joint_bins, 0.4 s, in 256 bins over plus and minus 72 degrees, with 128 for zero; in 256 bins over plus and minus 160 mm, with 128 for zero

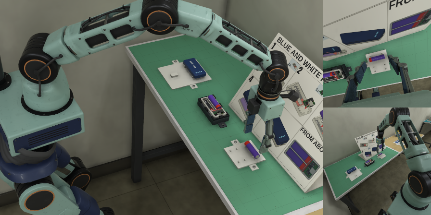R joints 34 55 3 66 -1 59 -26, 564 -331 72, 0 2 -100, -9 -100 -2, 79. Torso joints 349. Base. Camera -287 -1130 1204, 39 62 -68, 87 -49 5

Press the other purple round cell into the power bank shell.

126 131 127 129 126 123 130 145 128 128 128 128
